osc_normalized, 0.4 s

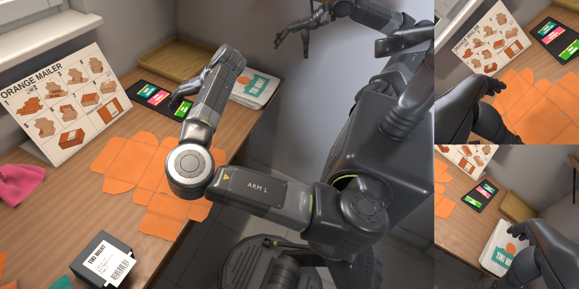R 333 -408 362, 0 0 -100, 100 0 0, 96, tips 15 -12 123, 21 106 124, 4 106 125, -13 107 122, -28 104 102. L 495 12 286, -6 3 -100, -100 -3 6, 96, tips 15 12 123, 21 -106 124, 4 -106 125, -13 -107 122, -28 -104 102. Base. Camera 163 600 856, 26 -64 -73, -88 -47 10

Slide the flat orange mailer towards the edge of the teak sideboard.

[0.001, -0.010, -0.003, 0.000, 0.000, 0.000, -1.00, 0.000, 0.000, 0.000, 0.000, 0.000, 0.000, 0.000, 0.000, 0.000, 0.000, 0.000, 0.000, 0.000, 0.000, 0.000, -0.018, 0.557, -0.346, 0.054, 0.099, 0.046, -1.00, 0.000, 0.000, 0.000, 0.000, 0.000, 0.000, 0.000, 0.000, 0.000, 0.000, 0.000, 0.000, 0.000, 0.000, 0.000, 0.000, 0.000, 0.000]
